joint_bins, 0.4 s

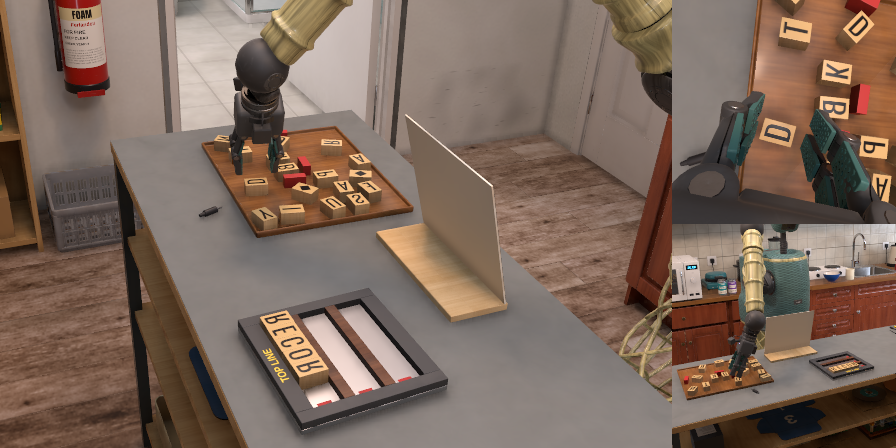R joints 140 18 -22 97 -37 -41 -70, 669 -652 73, -14 -39 -91, -94 34 0, 52. Torso joints 586. Base. Camera 1303 589 752, -47 -72 -51, -85 53 4

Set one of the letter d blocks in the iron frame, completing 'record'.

120 127 128 127 128 132 132 118 128 128 128 128
